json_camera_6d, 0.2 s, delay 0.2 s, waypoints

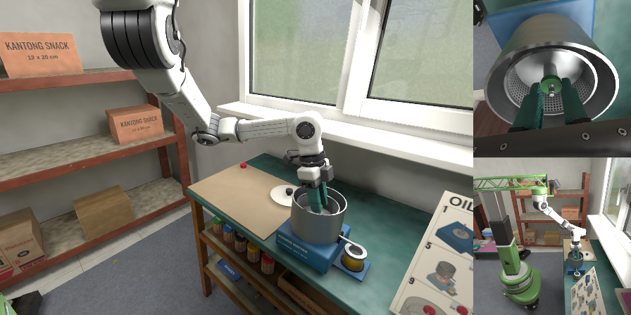R 235 132 644, 23 94 25, 68 -34 65, 28. Base. Camera 562, -2 -90 -43
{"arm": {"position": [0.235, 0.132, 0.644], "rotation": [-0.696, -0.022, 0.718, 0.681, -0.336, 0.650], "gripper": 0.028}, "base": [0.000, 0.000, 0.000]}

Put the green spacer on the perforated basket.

{"arm": {"position": [0.235, 0.132, 0.644], "rotation": [-0.696, -0.018, 0.718, 0.682, -0.332, 0.652], "gripper": 0.039}, "base": [0.000, 0.000, 0.000]}
